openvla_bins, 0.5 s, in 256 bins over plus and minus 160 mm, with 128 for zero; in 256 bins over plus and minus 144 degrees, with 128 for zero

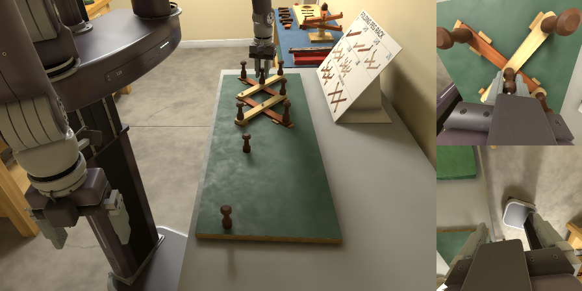R -203 144 497, 7 79 61, -100 8 1, 94. L 175 -284 1234, 6 79 62, 92 19 -34, 25. Base. Camera 633, -7 -79 -61

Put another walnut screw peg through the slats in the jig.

128 128 128 128 128 128 255 128 128 128 131 169 160 0 128 128 128
